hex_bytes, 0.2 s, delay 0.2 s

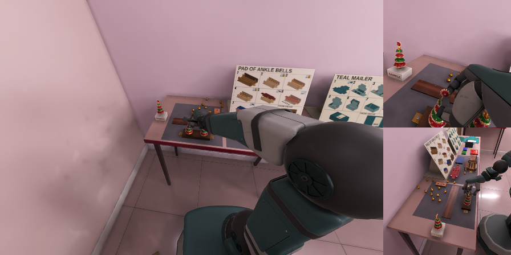R -11 486 508, -47 85 23, 22 -14 97, 0, tips 18 35 106, 19 53 108, 7 44 64. Base. Camera 579, 0 72 70, 100 0 0

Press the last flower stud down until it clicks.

81280B805870720744FFF800800800800800800800800800800800800
